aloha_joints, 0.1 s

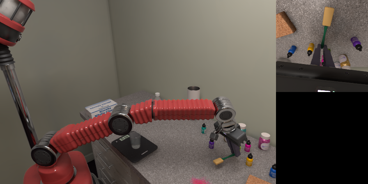R joints 33 61 29 11 70 -30, 773 -427 961, 39 -3 -92, 8 100 0, 10. Camera 100 -861 1578, 40 84 -38, 89 -45 -8
[0.574, 1.070, 0.506, 0.196, 1.216, -0.527, 0.08]

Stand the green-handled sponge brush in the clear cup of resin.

[0.573, 1.059, 0.506, 0.195, 1.229, -0.523, 0.06]
